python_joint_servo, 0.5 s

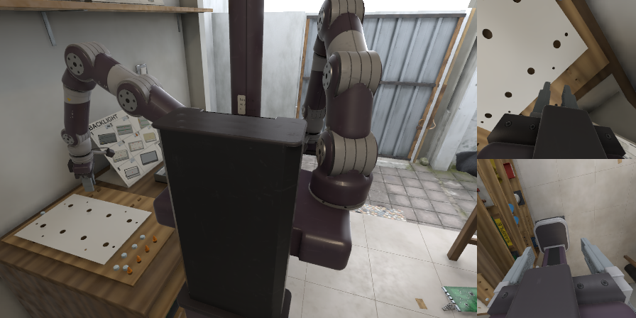R joints -17 20 20 125 0 15 17, 334 -103 153, 0 0 -100, 0 -100 0, 94. L joints 89 58 -8 105 9 16 29, 79 658 92, 5 18 -98, 80 58 14, 26. Torso joints 775. Base. Camera -466 -123 637, 82 28 -50, 32 -95 -1
right.servo_j([-0.299, 0.341, 0.353, 2.180, 0.005, 0.268, 0.295])
right.gripper.move(0.094)
left.servo_j([1.551, 1.008, -0.148, 1.824, 0.162, 0.278, 0.508])
left.gripper.move(0.026)
torso.move(0.775)
base.move(0.000, 0.000, 0.000)

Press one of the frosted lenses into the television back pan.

right.servo_j([-0.299, 0.341, 0.353, 2.180, 0.002, 0.268, 0.297])
left.servo_j([1.673, 1.167, -0.186, 1.535, 0.160, 0.327, 0.044])
